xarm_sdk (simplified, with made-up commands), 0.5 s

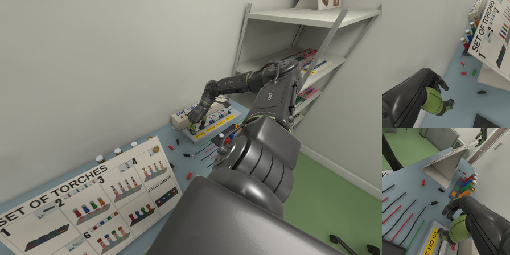R 298 -527 108, -1 1 -100, 34 94 1, 33, tips 15 23 124, 24 71 125, 6 70 125, -10 40 66, -21 39 60. L 556 194 232, 0 0 -100, -50 87 0, 13, tips 15 -27 124, 15 -66 125, 7 -44 74, -10 -40 66, -21 -39 60. Base. Head -59 44. Camera 65 -72 622, 37 -62 -70, -86 -51 0
right.set_servo_cartesian([298.3, -527.2, 107.5, 179.4, -0.7, 159.9])
right.set_gripper_position(291)
right.move_thumb(15.1, 22.7, 124.3)
right.move_index(23.8, 70.8, 125.2)
right.move_middle(5.8, 70.3, 125.2)
right.move_ring(-9.6, 40.1, 65.8)
right.move_little(-21.3, 39.1, 59.6)
left.set_servo_cartesian([556.3, 193.7, 231.9, -180.0, 0.0, -149.9])
left.set_gripper_position(113)
left.move_thumb(15.1, -27.1, 124.4)
left.move_index(15.2, -66.2, 125.5)
left.move_middle(6.6, -43.6, 74.3)
left.move_ring(-9.9, -39.8, 65.7)
left.move_little(-21.2, -39.1, 59.7)
base.move(0.0, 0.0, 0.0)
head.move(-59.1, 44.1)

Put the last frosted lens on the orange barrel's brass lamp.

right.set_servo_cartesian([215.6, -631.8, 76.0, 179.5, -0.4, 164.2])
right.set_gripper_position(288)
right.move_thumb(15.1, 23.5, 124.4)
right.move_index(23.7, 70.1, 125.1)
right.move_middle(5.8, 70.4, 125.1)
right.move_ring(-9.7, 40.4, 65.3)
right.move_little(-20.8, 39.2, 59.0)
left.set_servo_cartesian([556.4, 193.8, 231.8, -179.9, -0.1, -149.9])
left.set_gripper_position(110)
left.move_thumb(15.5, -27.3, 124.4)
left.move_index(14.7, -65.7, 125.3)
left.move_middle(6.5, -43.7, 74.3)
left.move_ring(-10.0, -39.9, 65.7)
left.move_little(-20.9, -39.0, 59.7)
head.move(-59.0, 44.1)
